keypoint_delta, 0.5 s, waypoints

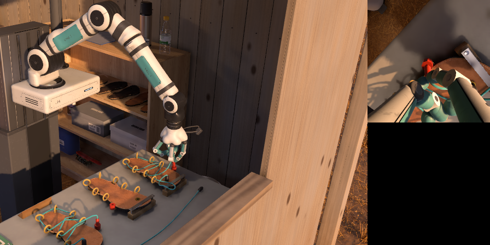R 18 893 1550, 4 100 8, -68 9 -72, 37, tips 0 25 109, 7 -2 146, 16 22 108, -16 21 108, -7 -2 146. Base. Camera 975, 3 43 90, 100 -7 0

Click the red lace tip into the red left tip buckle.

R508503516488506477493496483t500500501i499500499m500499500r500500500l501501500 B500500500
